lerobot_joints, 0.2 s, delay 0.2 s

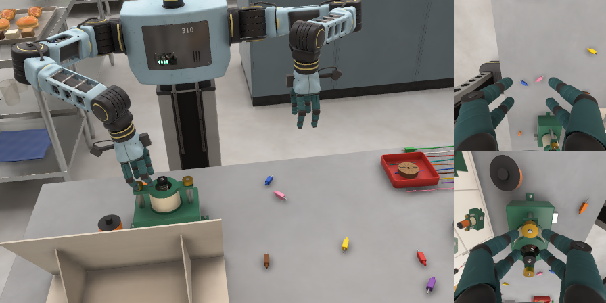R joints 100 34 -103 88 -75 76 49, 519 -106 162, -1 17 -99, -100 -4 0, 33, tips 18 -24 131, 19 25 131, -19 23 131, -19 -23 131. L joints 112 75 -99 114 -80 99 39, 413 326 236, 0 0 -100, 100 0 0, 54, tips 19 35 131, 19 -35 131, -19 -35 131, -19 34 131. Torso joints 686. Base. Camera 1477 75 885, -82 3 -57, 8 99 -6
{"right_j1.pos": 100.1, "right_j2.pos": 34.0, "right_j3.pos": -102.5, "right_j4.pos": 87.6, "right_j5.pos": -75.0, "right_j6.pos": 76.0, "right_j7.pos": 49.0, "right_grip.pos": 30, "right_thumb_x.pos": 18.1, "right_thumb_y.pos": -24.2, "right_thumb_z.pos": 130.5, "right_index_x.pos": 18.6, "right_index_y.pos": 25.0, "right_index_z.pos": 131.0, "right_middle_x.pos": -18.6, "right_middle_y.pos": 23.3, "right_middle_z.pos": 130.6, "right_ring_x.pos": -18.6, "right_ring_y.pos": -23.2, "right_ring_z.pos": 130.8, "left_j1.pos": 111.8, "left_j2.pos": 75.3, "left_j3.pos": -98.8, "left_j4.pos": 114.4, "left_j5.pos": -79.9, "left_j6.pos": 98.8, "left_j7.pos": 39.4, "left_grip.pos": 48, "left_thumb_x.pos": 19.0, "left_thumb_y.pos": 35.3, "left_thumb_z.pos": 131.0, "left_index_x.pos": 18.6, "left_index_y.pos": -35.0, "left_index_z.pos": 130.6, "left_middle_x.pos": -18.6, "left_middle_y.pos": -34.9, "left_middle_z.pos": 131.3, "left_ring_x.pos": -18.6, "left_ring_y.pos": 34.5, "left_ring_z.pos": 130.7, "t1.pos": 685.6, "forward.pos": 0.0, "left.pos": 0.0, "turn_left.pos": 0.0}

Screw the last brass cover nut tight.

{"right_j1.pos": 98.0, "right_j2.pos": 29.7, "right_j3.pos": -100.3, "right_j4.pos": 80.9, "right_j5.pos": -72.7, "right_j6.pos": 87.4, "right_j7.pos": -14.5, "right_grip.pos": 29, "right_thumb_x.pos": 18.1, "right_thumb_y.pos": -23.9, "right_thumb_z.pos": 130.5, "right_index_x.pos": 18.6, "right_index_y.pos": 24.8, "right_index_z.pos": 130.9, "right_middle_x.pos": -18.6, "right_middle_y.pos": 23.8, "right_middle_z.pos": 130.6, "right_ring_x.pos": -18.6, "right_ring_y.pos": -24.7, "right_ring_z.pos": 130.8, "left_j1.pos": 111.9, "left_j2.pos": 75.3, "left_j3.pos": -98.7, "left_j4.pos": 114.4, "left_j5.pos": -79.8, "left_j6.pos": 98.9, "left_j7.pos": 39.4, "left_grip.pos": 49, "left_thumb_x.pos": 19.0, "left_thumb_y.pos": 34.8, "left_thumb_z.pos": 131.1, "left_index_x.pos": 18.6, "left_index_y.pos": -35.1, "left_index_z.pos": 130.5, "left_middle_x.pos": -18.6, "left_middle_y.pos": -34.9, "left_middle_z.pos": 131.4, "left_ring_x.pos": -18.6, "left_ring_y.pos": 34.6, "left_ring_z.pos": 130.7, "t1.pos": 684.6, "forward.pos": -0.1, "left.pos": 0.0, "turn_left.pos": 0.0}
